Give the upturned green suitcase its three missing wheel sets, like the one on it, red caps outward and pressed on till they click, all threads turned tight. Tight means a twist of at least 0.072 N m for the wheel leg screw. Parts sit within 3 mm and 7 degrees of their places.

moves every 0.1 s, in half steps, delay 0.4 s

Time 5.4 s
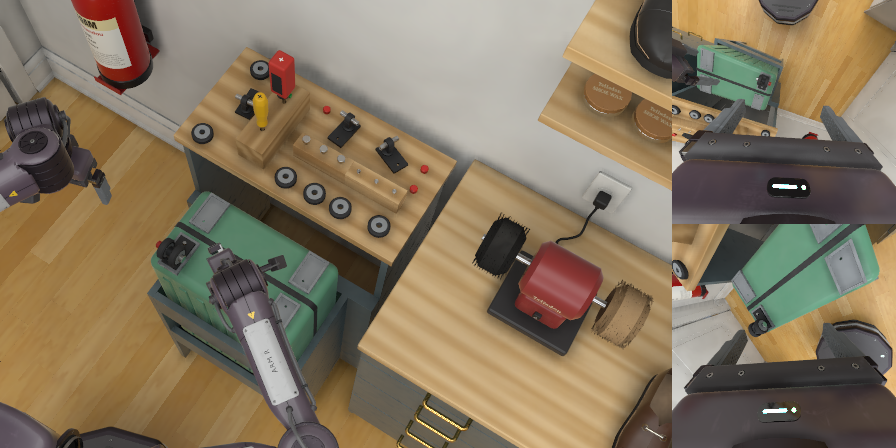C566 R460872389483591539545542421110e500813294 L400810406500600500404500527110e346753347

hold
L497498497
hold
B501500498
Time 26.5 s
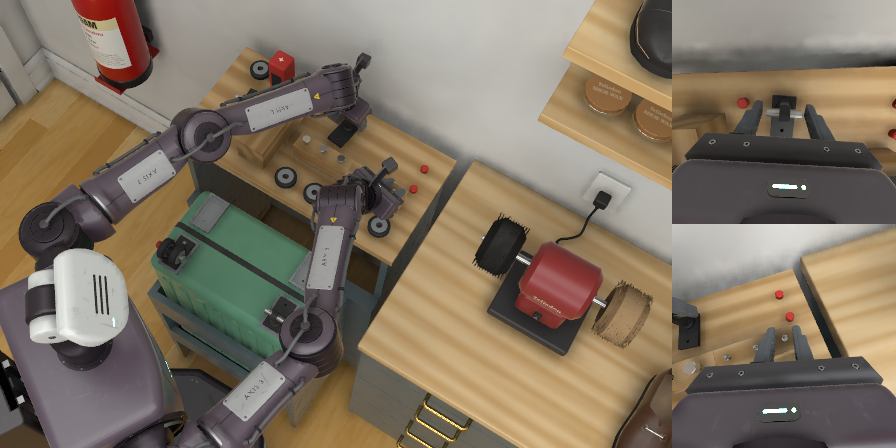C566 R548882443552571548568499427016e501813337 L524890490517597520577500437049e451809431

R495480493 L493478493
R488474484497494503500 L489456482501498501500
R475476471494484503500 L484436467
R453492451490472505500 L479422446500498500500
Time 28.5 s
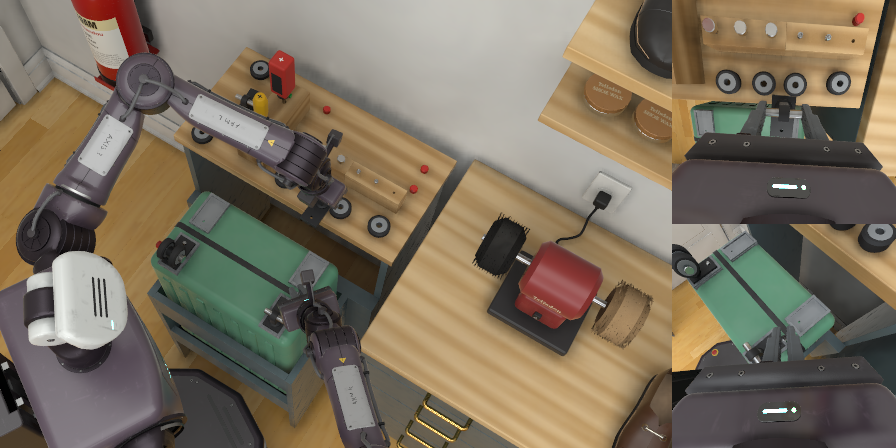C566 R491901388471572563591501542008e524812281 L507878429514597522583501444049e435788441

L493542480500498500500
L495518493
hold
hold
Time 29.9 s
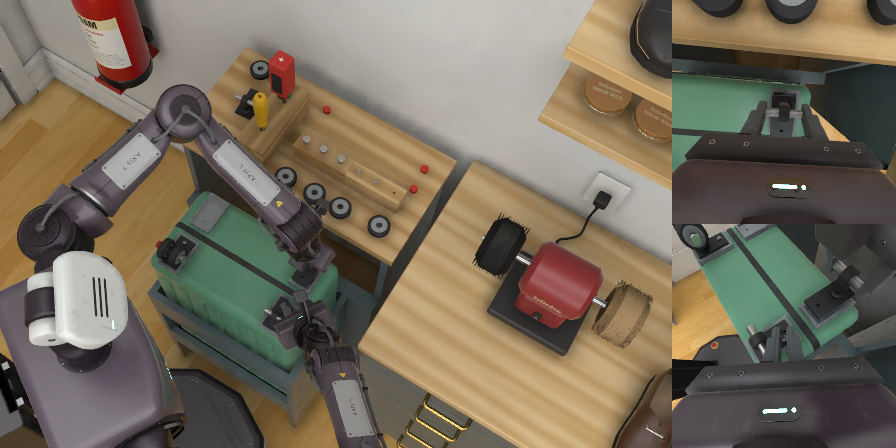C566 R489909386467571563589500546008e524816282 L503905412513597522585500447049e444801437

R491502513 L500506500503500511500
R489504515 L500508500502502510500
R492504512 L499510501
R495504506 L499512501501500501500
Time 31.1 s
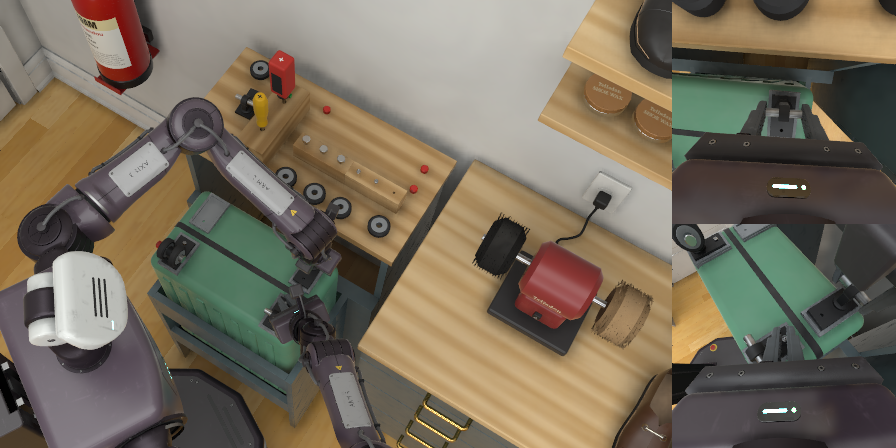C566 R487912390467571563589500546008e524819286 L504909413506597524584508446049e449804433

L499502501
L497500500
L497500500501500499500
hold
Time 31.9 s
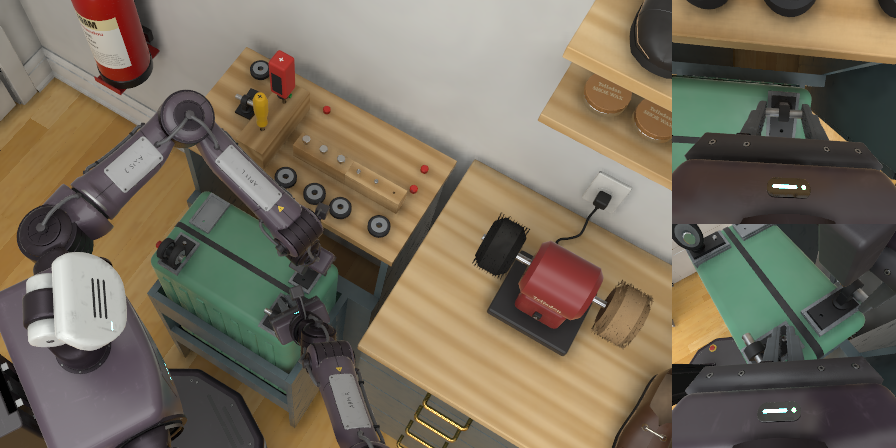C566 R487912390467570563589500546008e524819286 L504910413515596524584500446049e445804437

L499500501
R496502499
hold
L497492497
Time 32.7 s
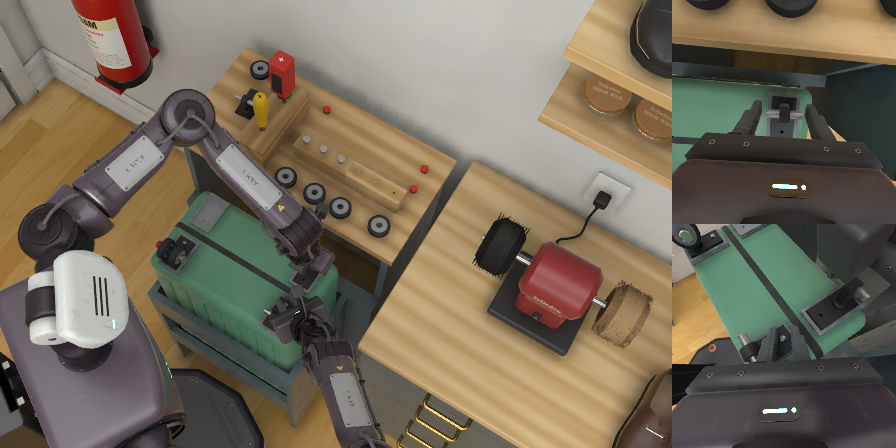C566 R487913390467570563589500546019e524820286 L504910413515596524584500446063e445804437

L453432503497522500500
L438430511496530502500e420454543
L429432522494538500500
R496494496 L428438531496542499500
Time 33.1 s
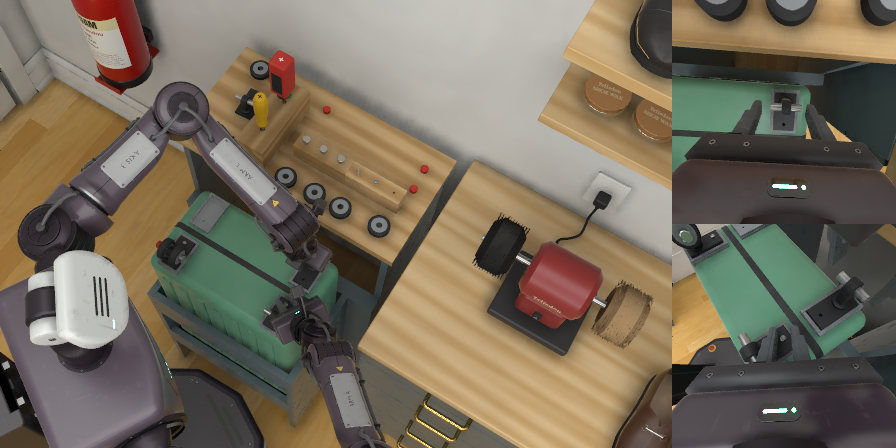C566 R488913390467570563589500546019e523820286 L501900412517596523582499442063e440799440

R497486494e501486501 L431444540497542497500
R504474496499502499500 L437450548497544497500
R513458501499504499500 L443456556497544497500
R528450517497510500504 L449464567497542494500
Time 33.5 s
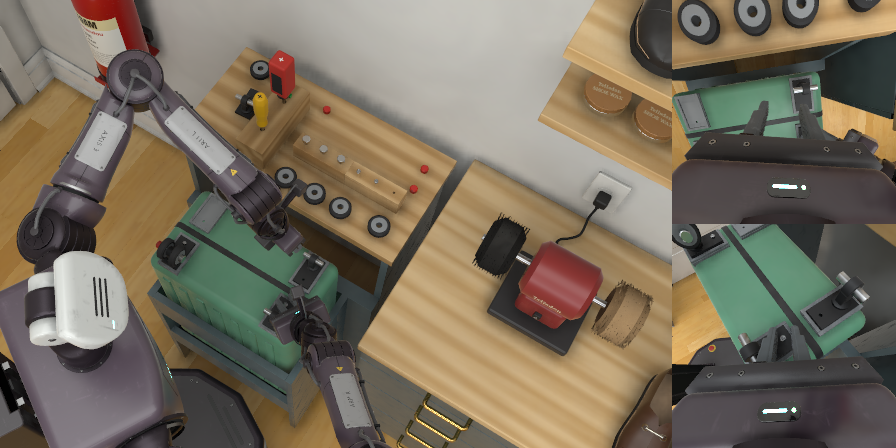C566 R487913390467570563589500546019e524820286 L486885417523596514563497422044e417791450

R544448543496518499500 L457470577498542493500
R558452567494526497500 L463476585500542492500
R567454581494530497500 L467482595501544490500
R572454587496532499500 L473488603502544491500
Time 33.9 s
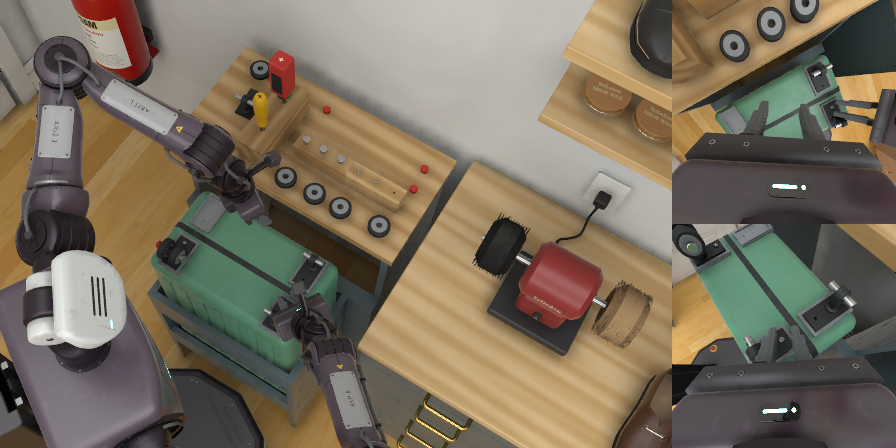C566 R490905391470571563590500543020e524814285 L474876430529596503534493406044e386796454

R573454589499534499500 L481494613504542490500
R573454589499534499500e485486570 L487500621504542487500
R573454589501534499500e478490577 L490506629504542484500
R570454589503534497500e474496576 L494512630505538486500
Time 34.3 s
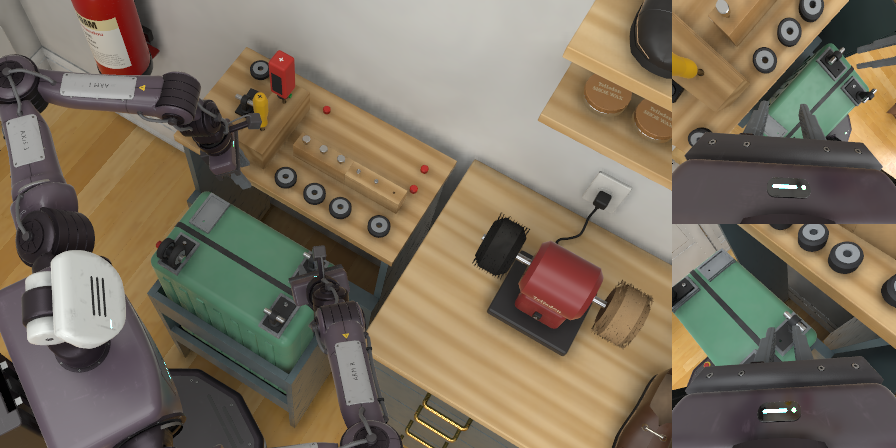C566 R505895409485574565597501522024e523810295 L466872451535593492502491400044e368805451

R566456582504532498500e469500575 L500518627505534486500
R566458576504532498500 L505522613505530488500
R564462575507530498500 L504524585505522491500
R554472566507526498500 L504522555504514493500
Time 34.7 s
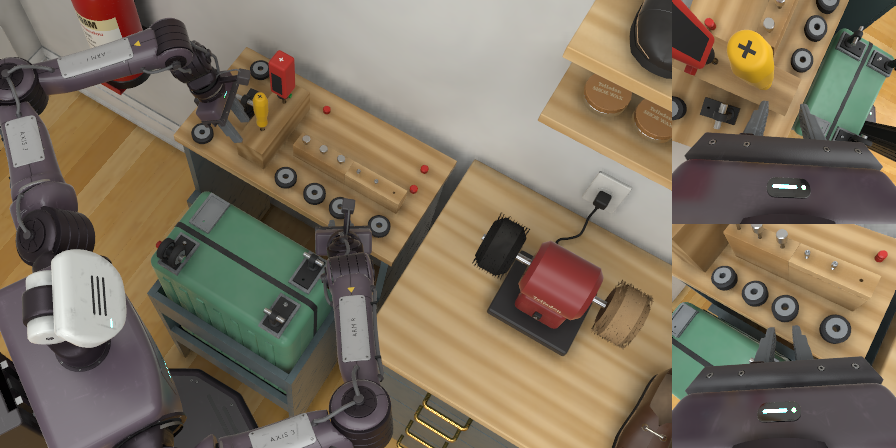C566 R521885429502574567600500497024e519808311 L464873479541589482471494405044e372804453

R537488542504518498500 L501514523504506496500
R519498523503510497500 L499506501
R509502505 L497500494
R503504497501502499500
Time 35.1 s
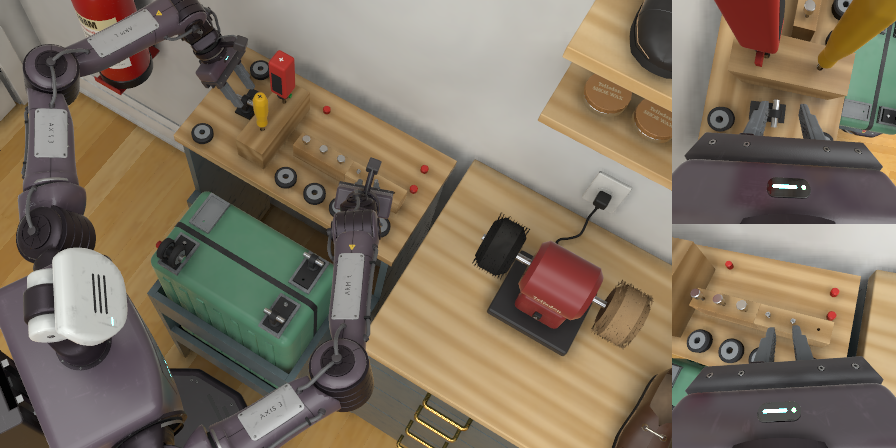C566 R535878447517572568597500475024e510809326 L465879500544587476454499411044e388801455

hold
hold
hold
hold
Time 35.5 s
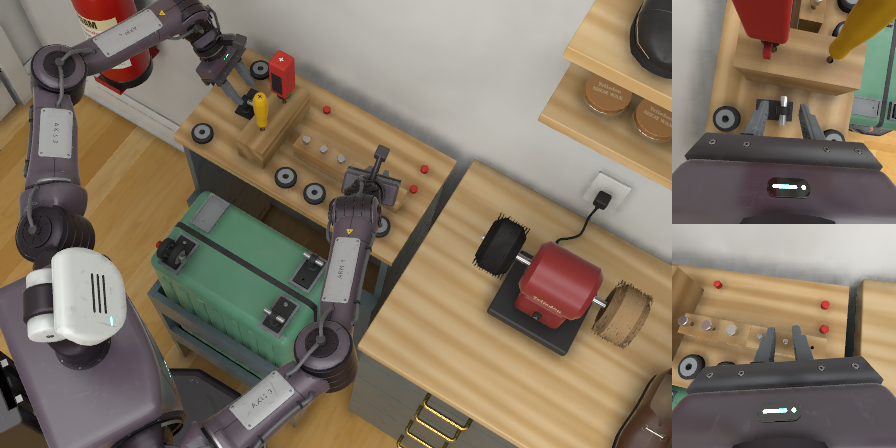C566 R538878450521571567595500470024e507811331 L465880500545587477454500411044e388802456

hold
hold
R498498493 L500498494
hold
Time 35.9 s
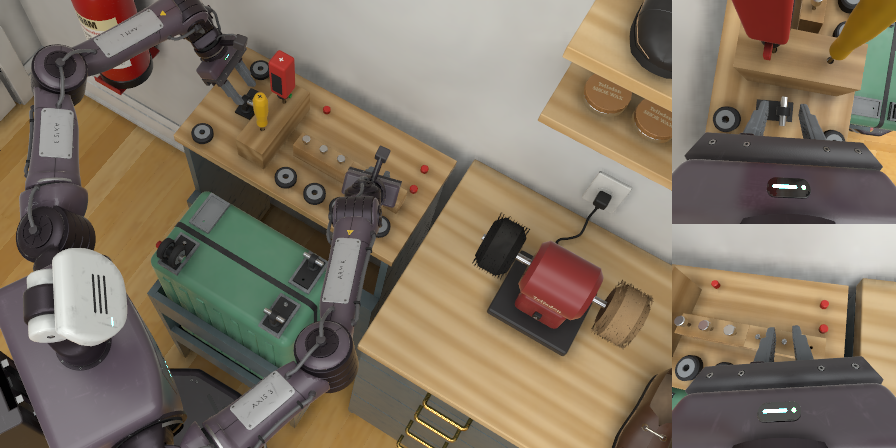C566 R538879450521571567595500470024e507811331 L465880500544587477454500411044e388802456

R498496493
L498496496
hold
hold
R498504496 L498504496
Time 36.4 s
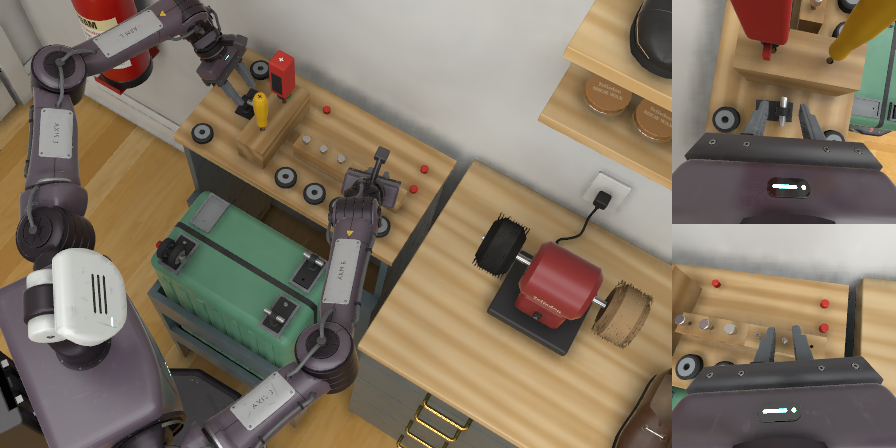C566 R538879450521571567595500470024e507811330 L465880500544587477454500411044e388802456

R498510496 L498512496
R498516496 L498524496500502500500
R498516496501500501500 L498532496
R498512496 L501530496
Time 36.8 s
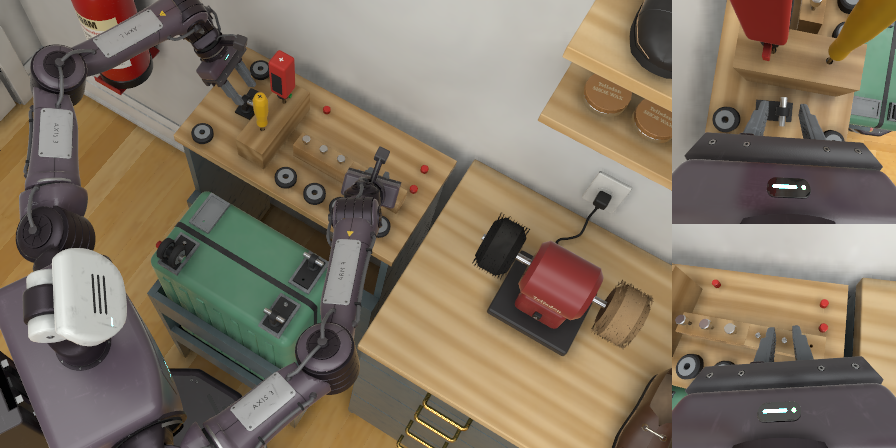C566 R538878450522571567595500470024e507811330 L465880500544587477454500411044e388802456

R498504496 L500524497500500500500
L498514496
R498498496500500500476 L498504496500500500460
L498498496500500500460
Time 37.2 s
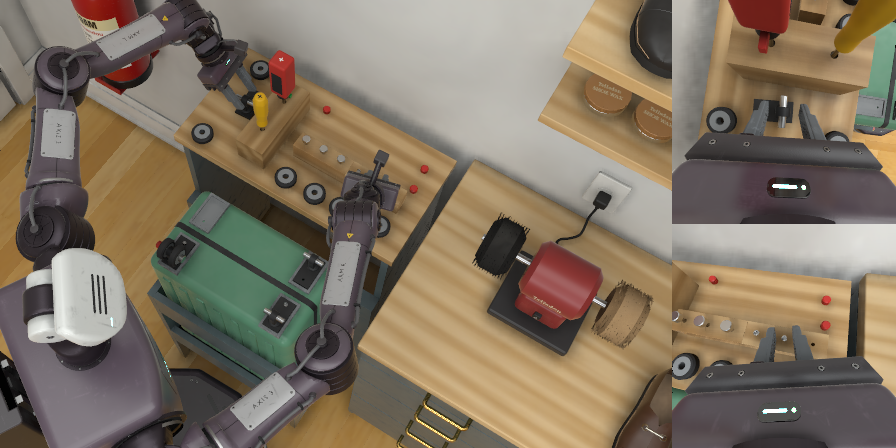C566 R538882450521571568595500470024e507813330 L465887500544587477453500412044e389804456

L498496496500500500460
hold
hold
L497498497500500500468
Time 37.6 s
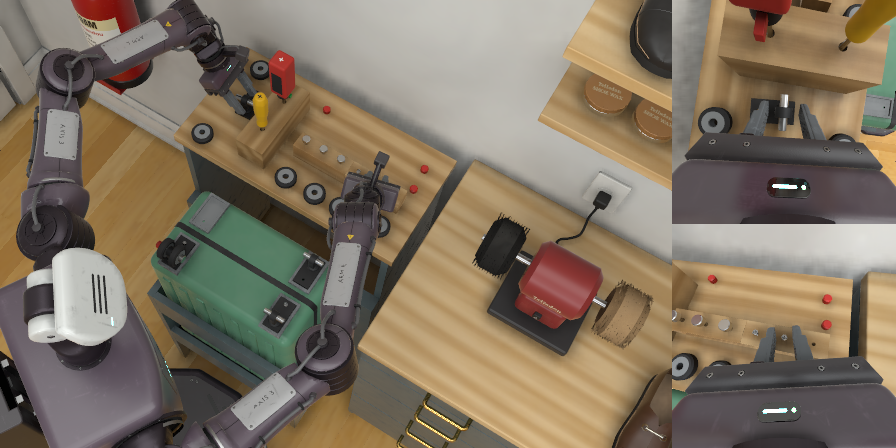C566 R538883450521571568595500470024e507813330 L466890500544587476453500412044e390805456

hold
hold
hold
R498492496 L500492497
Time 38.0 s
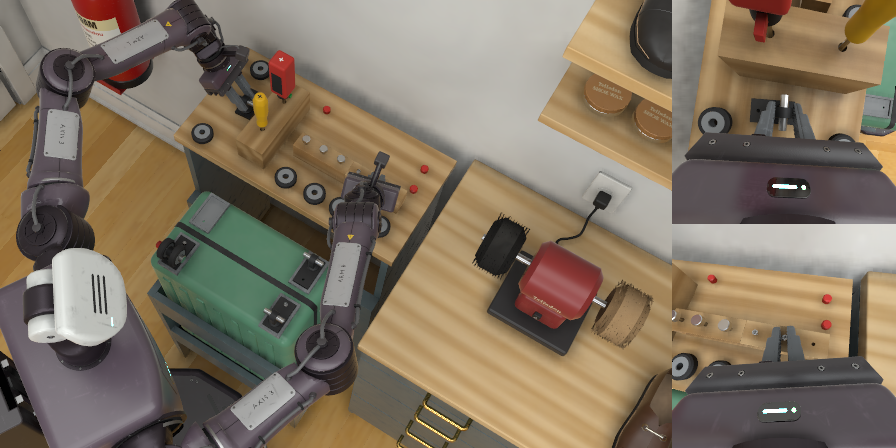C566 R538883450521571568595500470008e507813330 L466889500544587476453500412023e390805456

R498482496 L498482496
R492476488497494500500 L495466487499494504500
R482476475493484499500 L488454475496482510500
R464492453487468499500 L480448457491464519500
R446514432484450499500 L469448436487446529500
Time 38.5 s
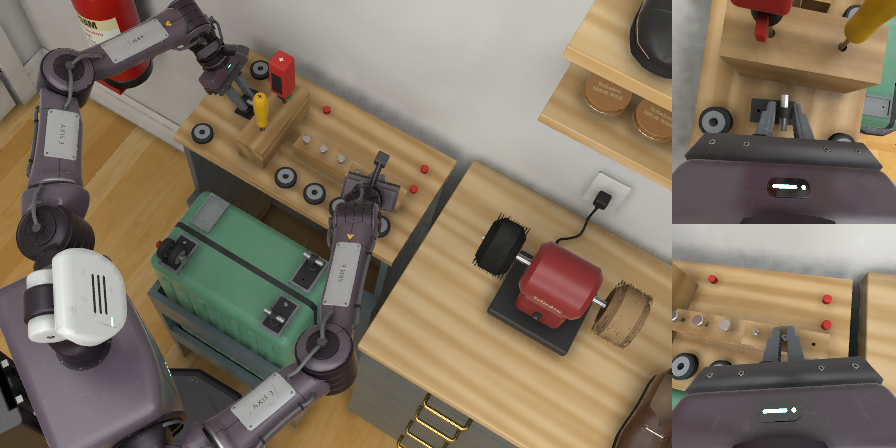C566 R537881450521571568595500470008e507813330 L466888500544587476453499412023e390804456

R435532416483436501500 L464456424487432535500
R429542408486430503500 L464464421487424537500
R430546411492430506500 L466474428489424536500
R434542418497434506500 L469484436493428531500e497490497
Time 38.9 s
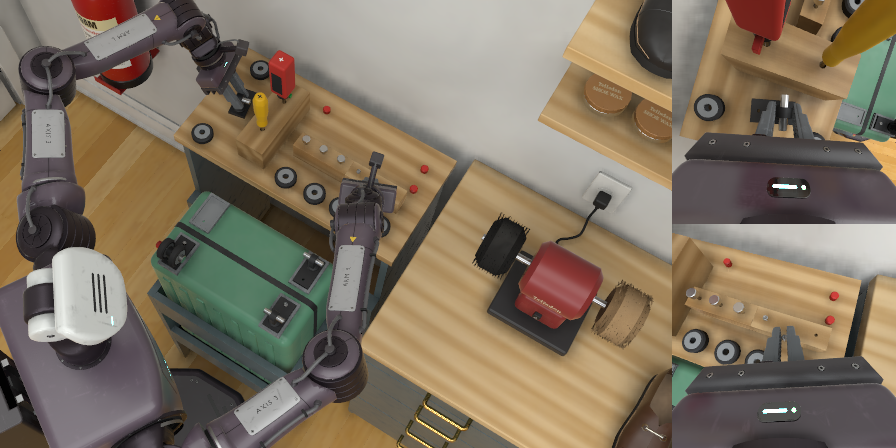C566 R530880441506576564600498493008e512807323 L461878492537591481479489403023e380803454

R434540418502434507500 L472490439497426530500e504476498
R431540412507432510500 L473496440501422528500e513458498
R433544414513434512500 L473502440505416527500e521450498
R446552429515448511500 L475508444510414525500e531448499
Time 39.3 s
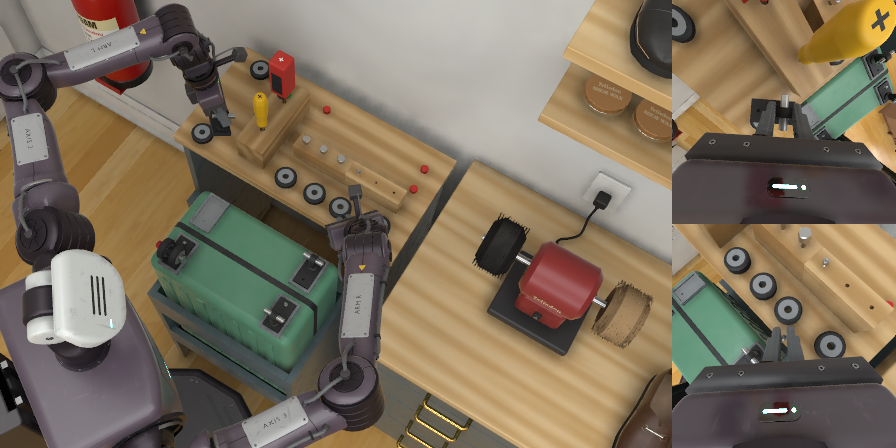C566 R516890422473580554590501543008e517806314 L454872476520598491538484409023e373803453

R462554449510464509500 L477518449514414523500e548452501
R480550474506480505500 L481528453518412522500
R491542489 L483536457521412519500
R496526496 L487542461525414514500
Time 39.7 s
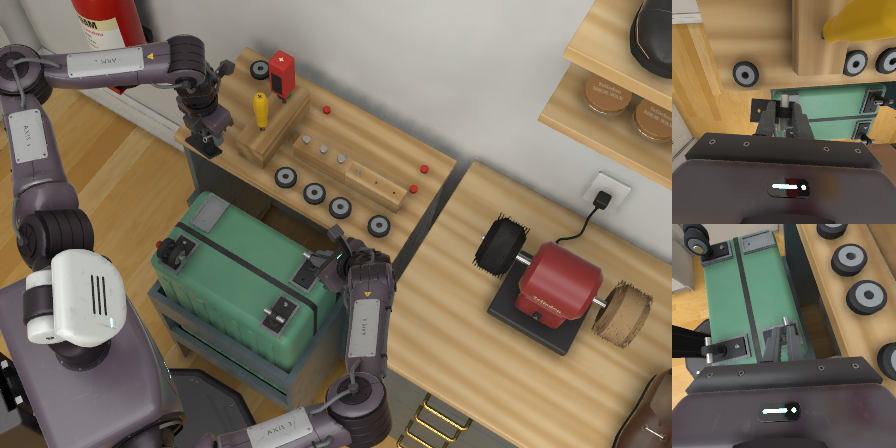C566 R502900405446573541561501579008e520809309 L449873464502600502586500448023e375794452

R499508499 L491548465530416511500e596482499
R500502497 L493556469534416510500
L496562475539420508500
L498568479538426505500
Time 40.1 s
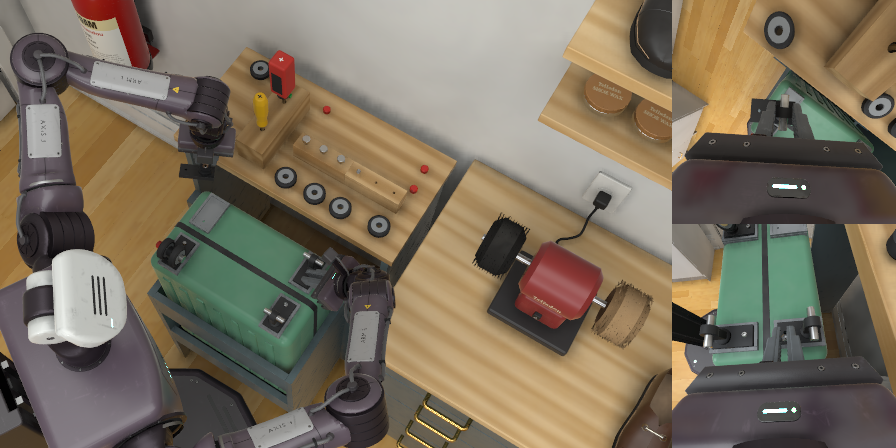C566 R499909402440571538554500584008e519815311 L445881455482597513598516513023e389788453

L501566484536438503500
L500556489526456502500
L500540492514476499500
L498520496507490498500
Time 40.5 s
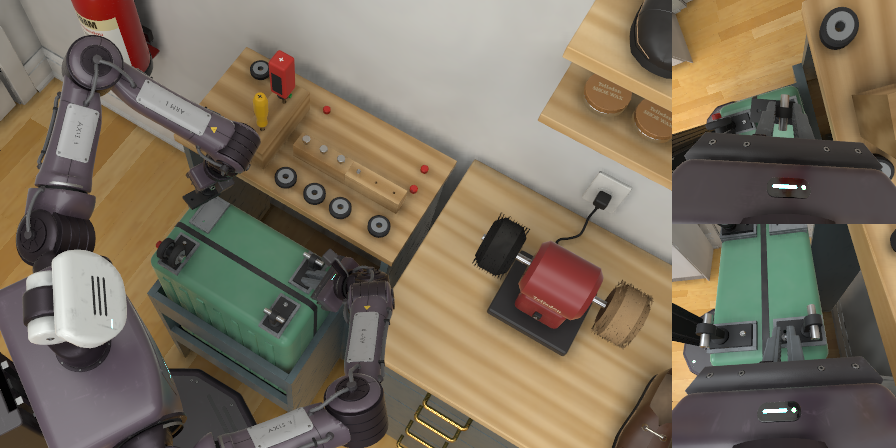C566 R499909402440571538554500584008e519815311 L444895450464590524571510570023e412790451

L499506499
hold
hold
hold
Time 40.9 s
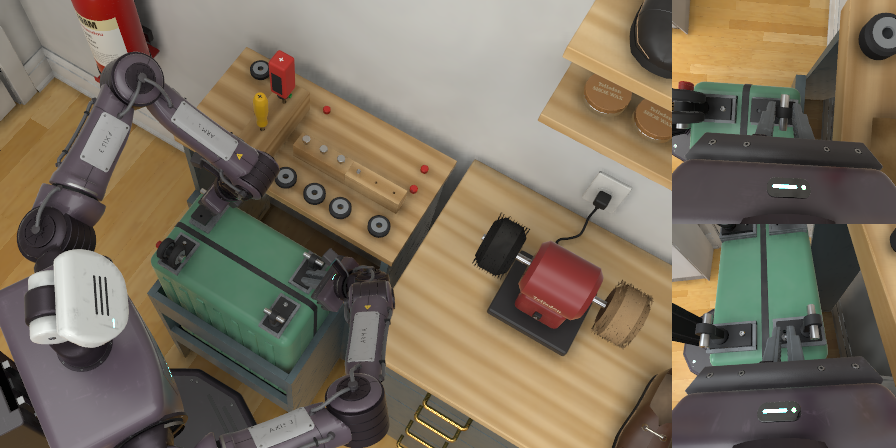C566 R499909402440571538554500584008e519815311 L444905448458587527554500584023e422796450

hold
hold
R499498499 L499498499
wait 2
R494500500 L500502497500500506500e526504489
R490500502 L500504497500500511500e540506483
R486502506501498501500 L500504497501500514500
R485502508 L500504497501500514500e544506478
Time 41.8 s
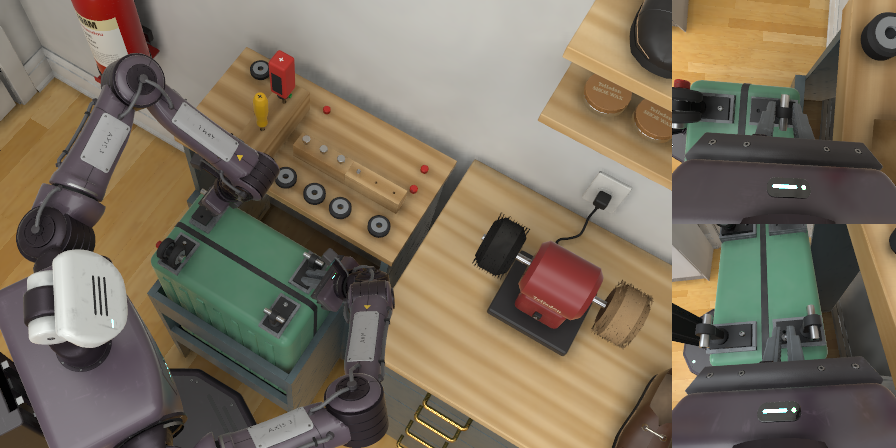C566 R499909402440571538554500584008e519815311 L444905449458587527554500584023e422797450

R487502505 L500508497
R492502500 L500510497501500501500e523502486
R496504499 L501506499
R497504497 L507500498
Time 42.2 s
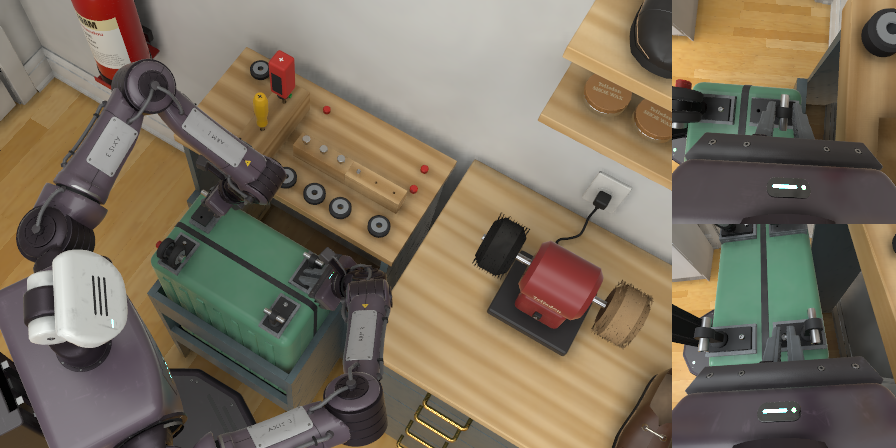C566 R497910403440570538553500585008e518816312 L444906449451583527553505584023e430798446

R500508497 L506500500
R500512497 L504500501500500497500
R500518497 L500502500500500492500
R498520496 L499504499501500487500
